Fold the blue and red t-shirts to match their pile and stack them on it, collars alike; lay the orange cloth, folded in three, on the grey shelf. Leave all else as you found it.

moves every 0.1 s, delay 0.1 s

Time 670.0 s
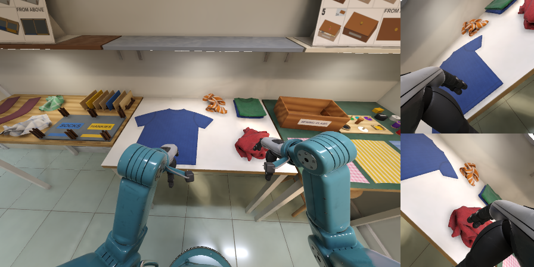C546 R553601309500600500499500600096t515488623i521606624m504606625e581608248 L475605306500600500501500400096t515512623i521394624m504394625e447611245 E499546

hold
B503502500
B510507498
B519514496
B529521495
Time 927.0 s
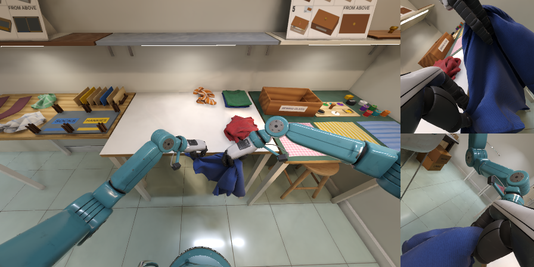C546 R529618315483598497403482485000t496550617i519533618m507553628e610564275 L500630333515599508412517455000t502462623i520456623m507445627e425599267 E499546

R505498498 L504498497
R506498497e505494497 L505497497
R507497497 L505497496
R507497498 L506497496
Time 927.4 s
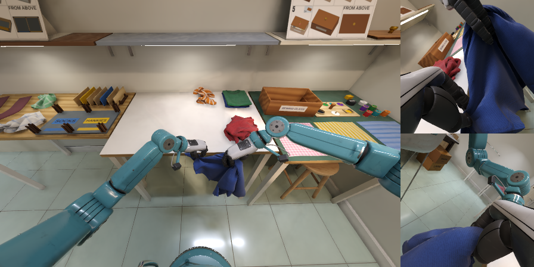C546 R529618315483598497403482485000t496550617i519533618m507553628e611562274 L500630333515599508412517455000t502462623i520456623m507446627e425599267 E499546

R506498498
hold
hold
R506498498 L505497496
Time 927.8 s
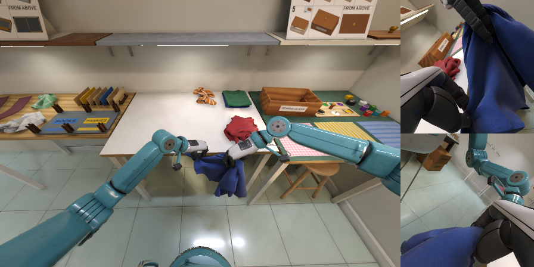C546 R530618315483598497403482485000t496550617i519533618m507553628e611562274 L500630333514599508413517454000t502462623i520456623m507446627e426599267 E499546

R508497497 L507496496
hold
hold
L502499498
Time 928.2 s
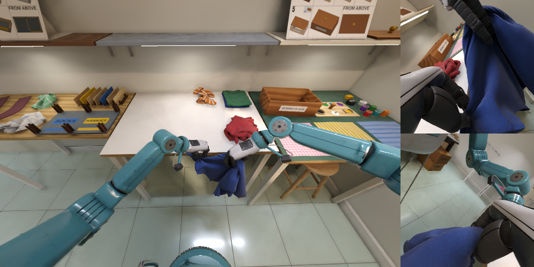C546 R531617314483598497403482485000t496550617i519533618m507553628e612562274 L502629332515599508412517455000t502462623i520456623m507446627e426599267 E499546

hold
hold
R505498498 L503499497
R506498498 L504498497
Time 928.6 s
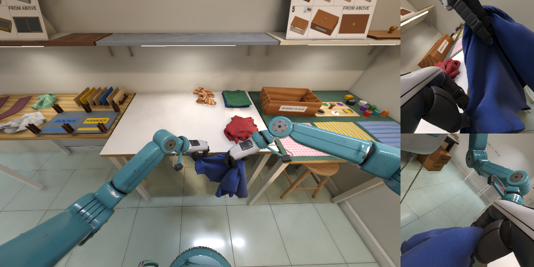C546 R531617314483598497403482485000t496550617i519533618m507553628e612562273 L502629332515599508412517455000t502462623i520456623m507446627e426600267 E499546

R506498498 L504498497
R506497497 L505497496
hold
hold
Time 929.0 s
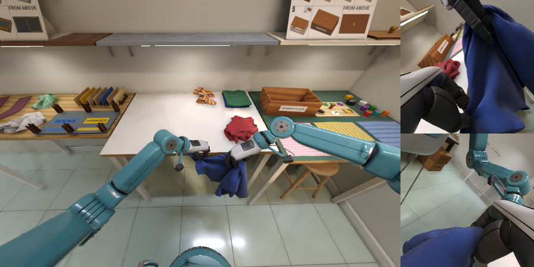C546 R532617314483598497403482485000t496550617i519533618m507553628e613562273 L502629332515599508412517455000t502462623i520456623m507446627e426600267 E499546

hold
R506498498 L505498497
R507498498 L506497496
R507497497 L506497495
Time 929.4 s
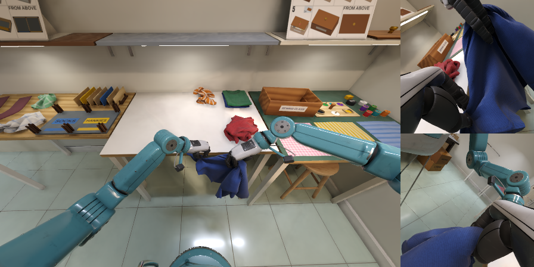C546 R532617313483598497403482485000t496550617i519533618m507553628e613562272 L503629332514599508412517455000t502462623i520456623m507446627e427600267 E499546

R507497497 L506497495
L506497496
hold
hold
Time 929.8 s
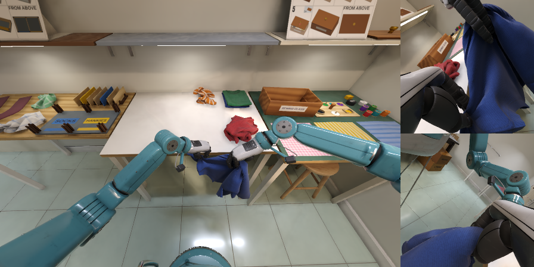C546 R533616313483598497403482485000t496550617i519533618m507553628e614561272 L503628331514599508412516454000t502462623i520455624m507446627e427600267 E499546

R506497498 L506496495
R507497497 L507496495
hold
hold
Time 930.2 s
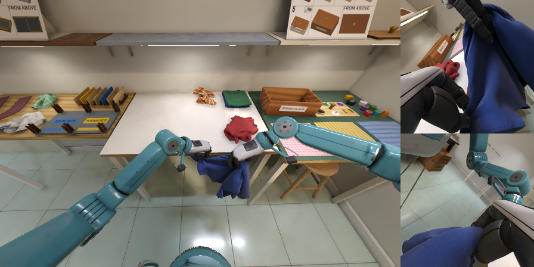C546 R533616312483598497403482485000t496550617i519533618m507553628e614561271 L504628331514599508413516454000t502462623i520455624m507446627e427600267 E499546

R505498498
hold
L506497495
R506497498 L507496495
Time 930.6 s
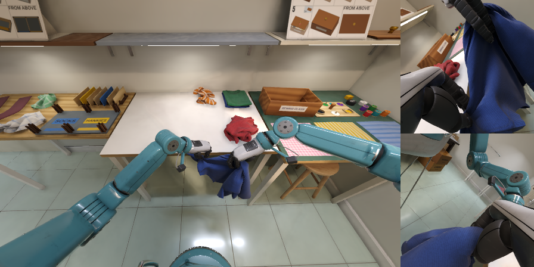C546 R533616312483598497403482485000t496550617i519533618m507553628e615561271 L504628331514599508413516454000t502462623i520455624m507446627e428600267 E499546

R507497497 L507496494
R507497497 L507496494
hold
hold
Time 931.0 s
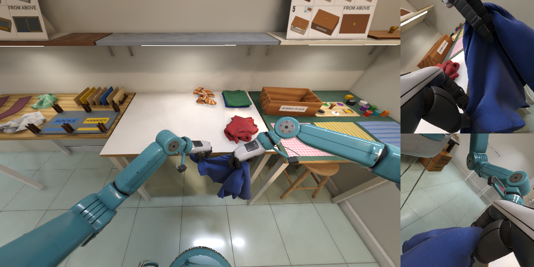C546 R534616312483598497403482485000t496551617i519533618m507553628e615561270 L505628330514599508413516454000t502463623i520455624m507446627e428600267 E499546

R506497498 L507495495
R508497497 L509495494e498497503
Le497497503
hold
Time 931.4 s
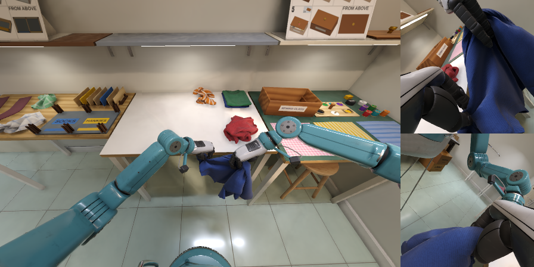C546 R535615312483598497403482485000t496550617i519533618m507553628e615561271 L507626329516598508412518455000t503461623i520456624m507445627e427599269 E499546

hold
hold
R503498499 L498500500
R504498499 L499500500
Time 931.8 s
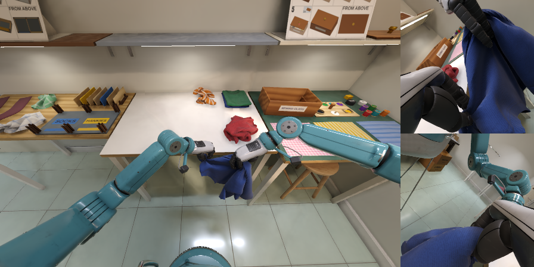C546 R535615312483598497403482485000t496550617i519533618m507553628e616560270 L507626329516598508412518456000t503461623i520456624m507445627e427599268 E499546

R504498498 L499501500
R504498498 L500501500
R503498499 L499501500
hold
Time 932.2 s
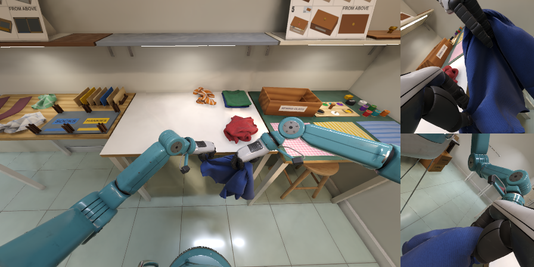C546 R536615311482598497403482485000t496550617i519533618m507553628e616560269 L508626328516598508412518456000t503461623i520456624m507445627e428599268 E499546

hold
R503498500 L498501501
R504498499 L499501500
R504498498 L499500500
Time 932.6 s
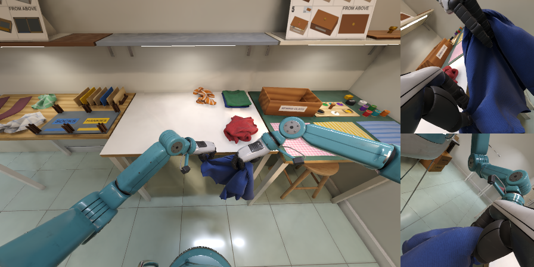C546 R537615311482598497403482485000t496550617i519533618m507553628e617560269 L509626328516598508412518456000t503461623i520456624m507445627e428599268 E499546

R504498499 L499501500
L499501501
hold
R502499500
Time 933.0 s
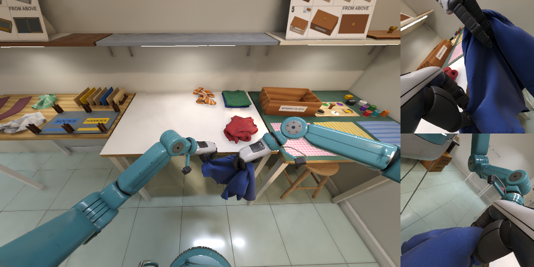C546 R538614310482598497403482485000t496550617i519533618m507553628e617560268 L510625328516598508412518456000t503461623i520456624m507445627e428600268 E499546

hold
hold
R500499501 L497500500
R498499501 L498499498e494498502
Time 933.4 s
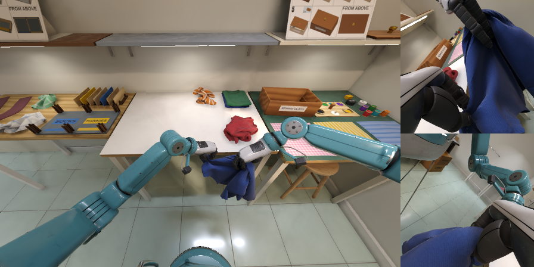C546 R537614310482598497403482485000t496550617i519533618m507553628e617560268 L510625327516598508412518456000t503461623i520456623m507445627e428600268 E499546

R496499502 L499498495e492496504
R495499502 L500496494e493496503
R495499502 L501496494e496498501
R496499502 L501497496
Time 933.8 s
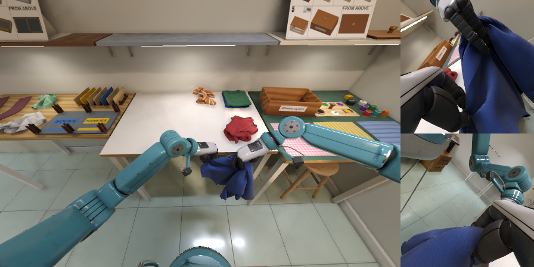C546 R535614311483598497403482485000t496550617i519533618m507553628e616560270 L510624325516598508412518456000t503461623i520456623m507445627e426598269 E499546

L500499498
hold
hold
L500500500
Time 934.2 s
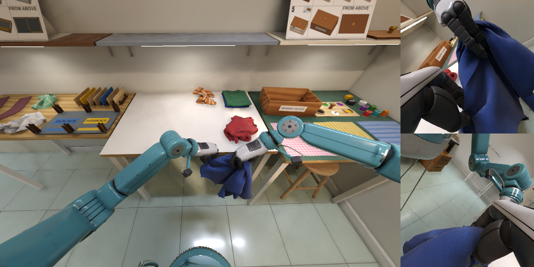C546 R535614311482598497403482485000t496550617i519533618m507553628e616560270 L510623324516598508412517456000t503461623i520457623m507445627e426598269 E499546

hold
Rt519507499i501506502m497492494
Rt516480508i503533510m497515500
Rt514458508i504555509m498536498
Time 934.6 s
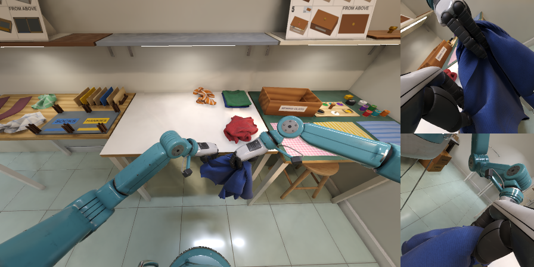C546 R535614311482598497403482485000t498549618i520541621m505557628e616560270 L510623324516598508412517455000t503461623i520457623m507445627e426598269 E499546

Rt514454507i502552505m499533499
Rt509461500i499532498m500523497
Rt505481498i498514497m500513497
Rt503493499i499504499m500506498
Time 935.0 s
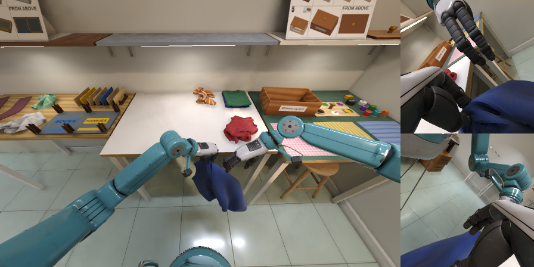C546 R535614311482598497403482485075t515500625i521592626m504590626e616560270 L510623324516598508412517456000t503461623i520457623m507445627e426598269 E499546

hold
hold
hold
hold
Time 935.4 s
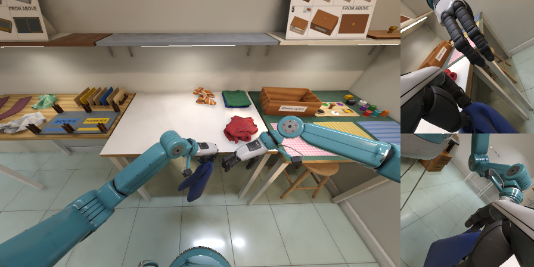C546 R535614311482598497403482485078t515500624i521593626m504593625e616560270 L510623324516598508412517456000t503461623i520457623m507445627e426598269 E499546

hold
hold
hold
hold
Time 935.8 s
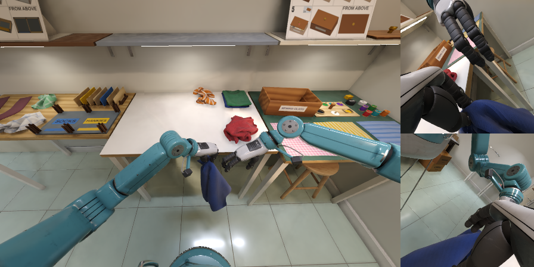C546 R535614311482598497403482485078t515500624i521593626m504593625e616560270 L510623324516598508412517456000t503461623i520457623m507445627e426598269 E499546

hold
hold
hold
hold
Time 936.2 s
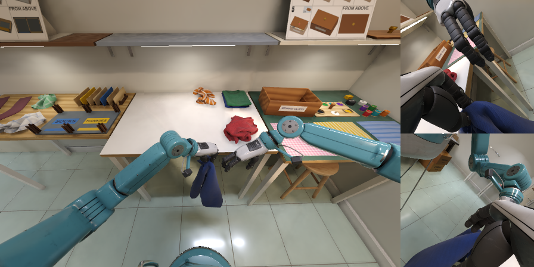C546 R535614311482598497403482485078t515500624i521593626m504593625e616560270 L510623324516598508412517456000t503461623i520457623m507445627e426598269 E499546

hold
hold
hold
R500501500
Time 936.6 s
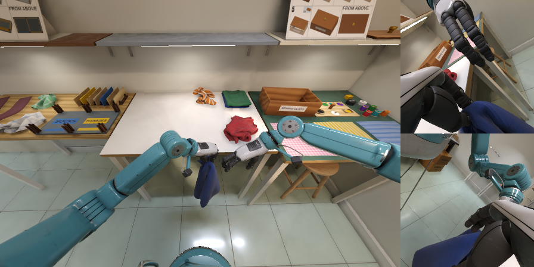C546 R535614311482598497403482485078t515500624i521593626m504593625e616560270 L510623324516598508412517456000t503461623i520457623m507445627e426598269 E499546

hold
hold
hold
hold
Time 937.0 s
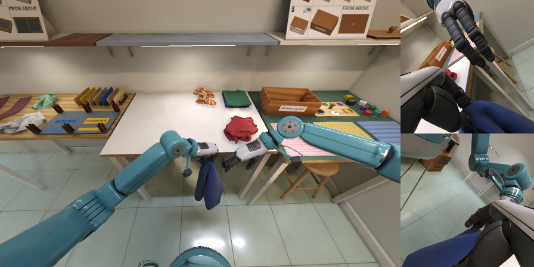C546 R535614311482598497403482485078t515500624i521593626m504593625e616560270 L510623324516598508412517456000t503461623i520457623m507445627e426598269 E499546

hold
hold
hold
hold
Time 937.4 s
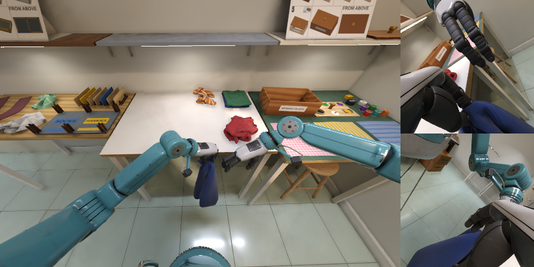C546 R535614311482598497403482485078t515500624i521593626m504593625e616560270 L510623324516598508412517456000t503461623i520457623m507445627e426598269 E499546

hold
hold
hold
hold
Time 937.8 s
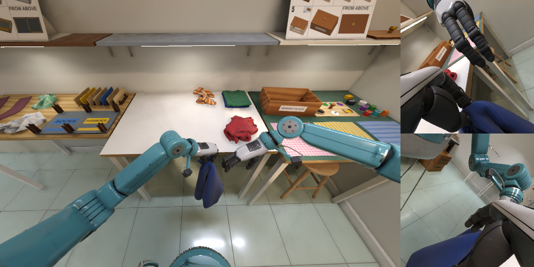C546 R535614311482598497403482485078t515500624i521593626m504593625e616560270 L510623324516598508412517456000t503461623i520457623m507445627e426598269 E499546

hold
hold
hold
hold
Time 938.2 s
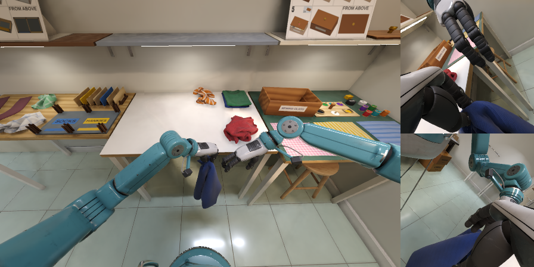C546 R535614311482598497403482485078t515500624i521593626m504593625e616560270 L510623324516598508412517456000t503461623i520457623m507445627e426598269 E499546

hold
hold
hold
hold
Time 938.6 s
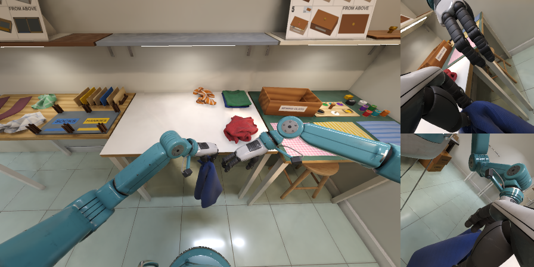C546 R535614311482598497403482485078t515500624i521593626m504593625e616560270 L510623324516598508412517456000t503461623i520457623m507445627e426598269 E499546

hold
hold
hold
hold
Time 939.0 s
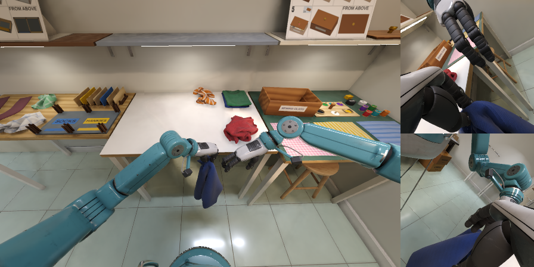C546 R535614311482598497403482485078t515500624i521593626m504593625e616560270 L510623324516598508412517456000t503461623i520457623m507445627e426598269 E499546

hold
hold
hold
hold
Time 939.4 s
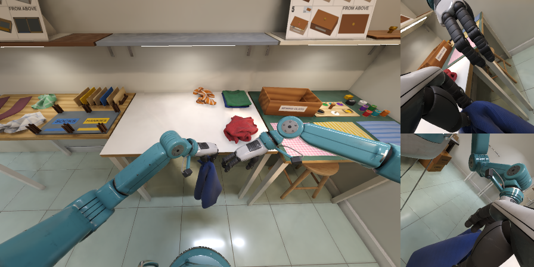C546 R535614311482598497403482485078t515500624i521593626m504593625e616560270 L510623324516598508412517456000t503461623i520457623m507445627e426598269 E499546

hold
hold
hold
R502493500 L493494498501498498500
R505485500 L485488496502496496500
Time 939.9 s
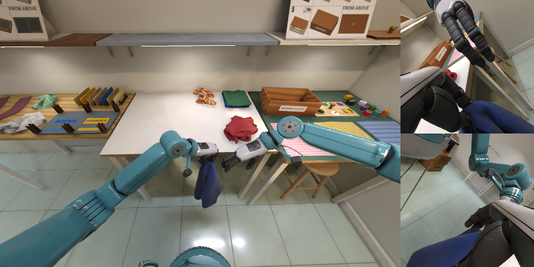C546 R535613311482598497403482485078t515500624i521593626m504593625e616560270 L509622324517598509413519455000t503461623i520457623m507445627e425599268 E499546

R507477500 L477482493504494494500
R509475501 L473477492504493493500
R512479501 L472473492504494492500
R514485501 L474471493505495492500
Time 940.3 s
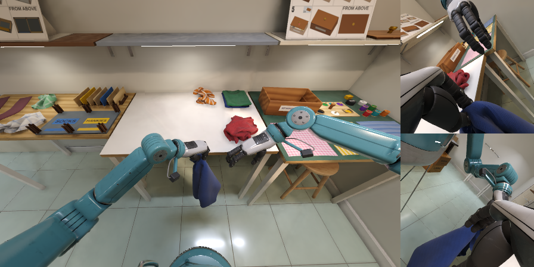C546 R539604311482598498403482486078t515500624i521593626m504593625e619556268 L499613321525595516420530448000t503461622i520458623m507445627e414600261 E499546

R518492500500502502500 L477469494505496493500
R521498500500504505500 L480467496505497493500
R525501498500507508500 L482467496505497493500
R526501497499508511500 L483468496505497493500i498514492
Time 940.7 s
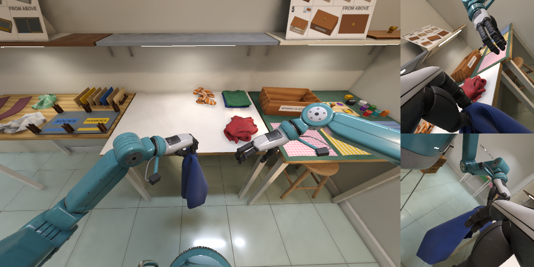C546 R548602311476597499403476491078t515500624i521593626m504593625e624555260 L490599320534590525427543447000t502460622i520459622m507445627e405599256 E499546

R525501496499509512500 L486469497505498494500
R523501496500509512500 L488470498504499494500
R520501495500509512500 L489471498504499494500
R518501494500510512500 L489471498504498495500
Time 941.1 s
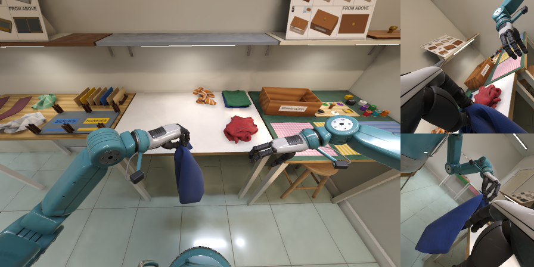C546 R557602309458591503409458504078t515500624i521593626m504593625e629553248 L484585319542585532433553448000t502460622i520459622m507445627e399596255 E499546

R516501494501510512500 L490470498504498495500
R513501493501509512500 L491469498504498494500
R507502494501507510500 L493474499504499495500
R502503495501505507500 L495479499503499496500
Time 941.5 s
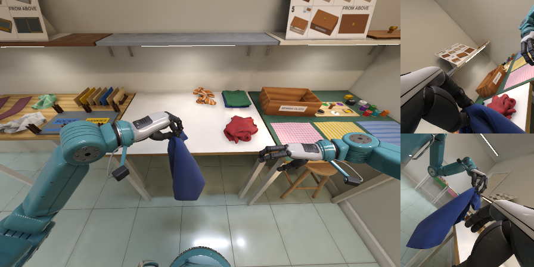C546 R562602307445583511419444515078t515500624i521593626m504593625e632551240 L481573318547579538438561450000t502460622i520459622m507445627e396594256 E499546

R500504496500504505500 L496482499503499497500
R500505496500504505500 L496482499503499497500
R499507495501503506500e499518487 L496481500503498496500e502500503
R498511493501504506500e498524484 L496480500503498496500e503500504
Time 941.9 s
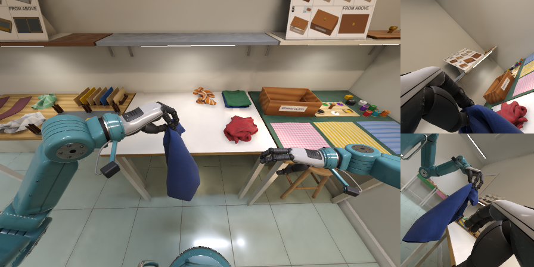C546 R562603305439578515425437518078t515500624i521593626m504593625e632554237 L479564318550575543442566452000t502460622i520460622m507445627e396592257 E499546

R499515493501505506500e497523483 L496480499503499496500
R498517493502505506500e495524485 L496478499504499496500
R494525491503506507500e491532482 L495472499505498495500
R491533489503507508500e485542477 L495467499505498494500
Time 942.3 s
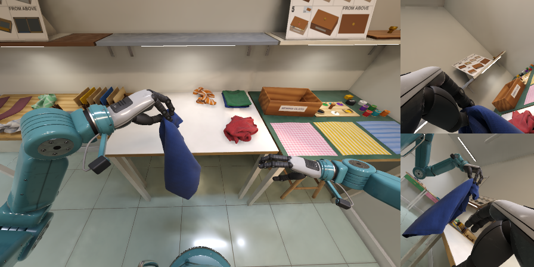C546 R560611302433571522433429522078t515500624i521593626m504593625e630565229 L477554318554569548448572454000t502460622i520460622m507444627e396591259 E499546

R489537488503507508500e479547475 L495467499505498495500
R488537489503506507500e473547475 L496470499505498495500
R486536489503506507500e468546476 L497472499504498495500
R485533490502505506500e466540479 L498474499504498495500
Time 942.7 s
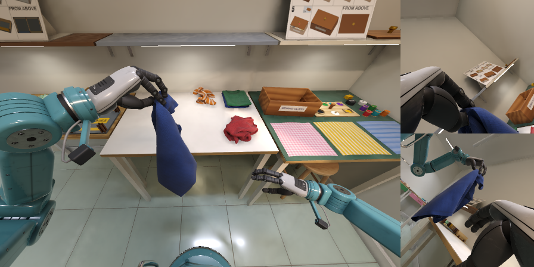C546 R554627298428561532444421524078t515500624i521593626m504593625e618586219 L476540318558561554455579458000t502459622i520460622m507444627e397588264 E499546

R488526492502504504500e471530485 L499480500503498496500
R492517495501502503500e479519490 L500487500502499498500
R496508498500501501500e489510495
Re497502498 L500499500
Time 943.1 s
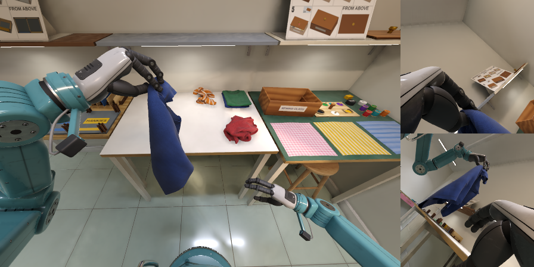C546 R551635296426557536449418525078t515500624i521593626m504593625e609595214 L476534318559558557459582460000t502459622i520460622m507444627e399586268 E499546

hold
hold
R500500500 L500500500
hold
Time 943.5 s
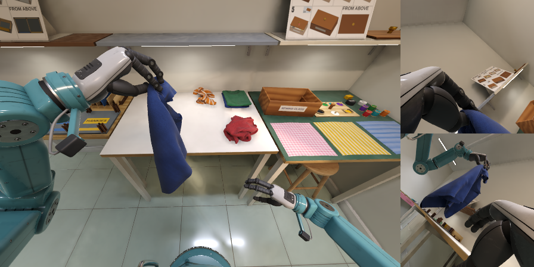C546 R551635296426558535448418525078t515500624i521593626m504593625e609595214 L475534318559558557459582460000t502459622i520460622m507444627e399586267 E499546

hold
hold
hold
hold
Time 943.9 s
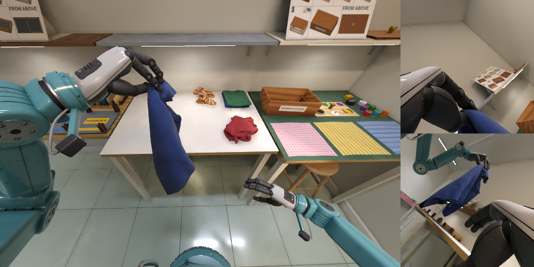C546 R551635296426558535448418525078t515500624i521593626m504593625e609595214 L475534318559558557459582460000t502459622i520460622m507444627e399586267 E499546

hold
hold
hold
hold
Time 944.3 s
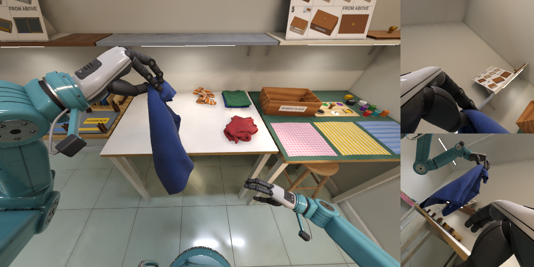C546 R551635296426558535448418525078t515500624i521593626m504593625e609595214 L475534318559558557459582460000t502459622i520460622m507444627e399586267 E499546

hold
hold
hold
hold
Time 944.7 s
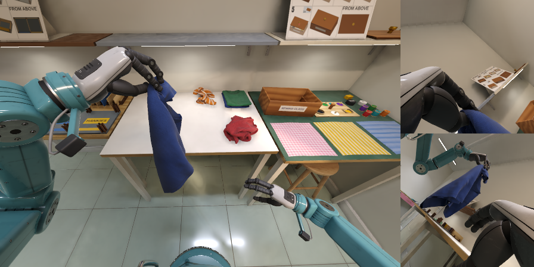C546 R551635296426558535448418525078t515500624i521593626m504593625e609595214 L475534318559558557459582460000t502459622i520460622m507444627e399586267 E499546

hold
hold
hold
hold
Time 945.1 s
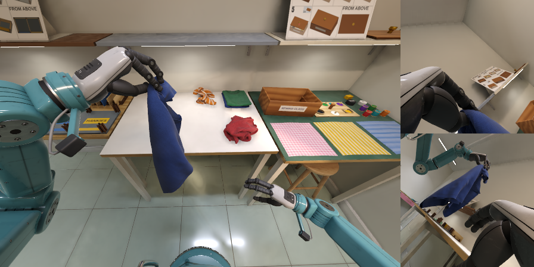C546 R551635296426558535448418525078t515500624i521593626m504593625e609595214 L475534318559558557459582460000t502459622i520460622m507444627e399586267 E499546

hold
hold
hold
hold
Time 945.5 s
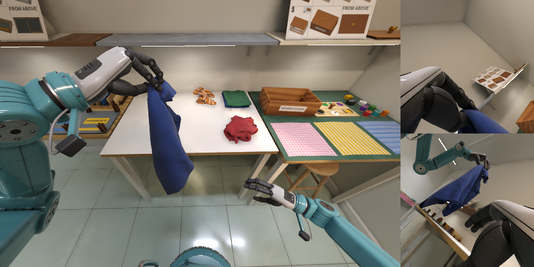C546 R551635296426558535448418525078t515500624i521593626m504593625e609595214 L475534318559558557459582460000t502459622i520460622m507444627e399586267 E499546

hold
hold
hold
hold
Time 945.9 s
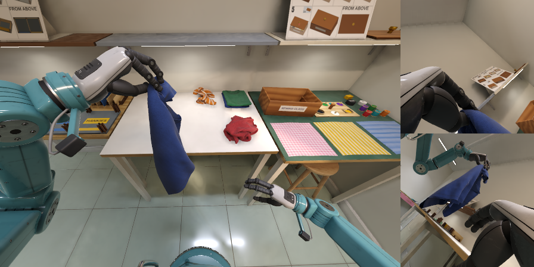C546 R551635296426558535448418525078t515500624i521593626m504593625e609595214 L475534318559558557459582460000t502459622i520460622m507444627e399586267 E499546

hold
hold
hold
hold
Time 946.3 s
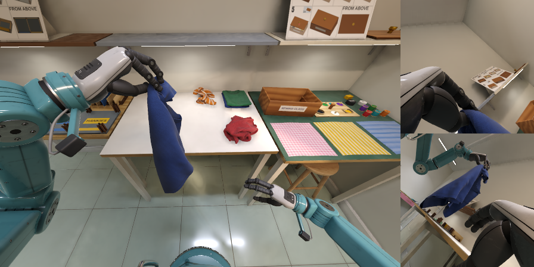C546 R551635296426558535448418525078t515500624i521593626m504593625e609595214 L475534318559558557459582460000t502459622i520460622m507444627e399586267 E499546

hold
hold
hold
hold
